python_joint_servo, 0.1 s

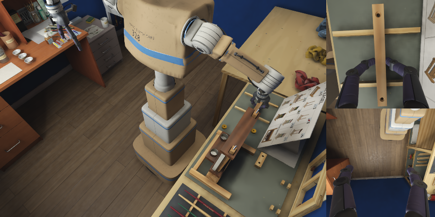R joints 146 26 -114 104 -83 48 69, 337 -231 541, 0 0 -100, 0 100 0, 126, tips 0 -74 146, 0 74 147. L joints 149 120 70 74 35 -14 7, -303 484 37, -25 -2 -97, -9 100 0, 18, tips 0 17 146, 0 -17 146. Torso joints 646. Base. Camera 643 673 1100, -41 -46 -79, -68 73 -6
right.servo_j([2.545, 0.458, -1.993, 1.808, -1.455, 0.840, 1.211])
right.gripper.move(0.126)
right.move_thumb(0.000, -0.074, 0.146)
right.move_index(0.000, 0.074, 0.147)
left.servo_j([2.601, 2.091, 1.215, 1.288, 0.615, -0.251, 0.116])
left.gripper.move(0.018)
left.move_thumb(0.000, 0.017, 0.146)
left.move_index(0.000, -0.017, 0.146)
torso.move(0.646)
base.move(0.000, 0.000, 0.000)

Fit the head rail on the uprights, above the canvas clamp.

right.servo_j([2.545, 0.459, -1.994, 1.808, -1.455, 0.839, 1.210])
left.servo_j([2.601, 2.090, 1.215, 1.290, 0.615, -0.253, 0.115])
left.gripper.move(0.002)
left.move_thumb(0.000, -0.014, 0.127)
left.move_index(0.000, 0.026, 0.117)
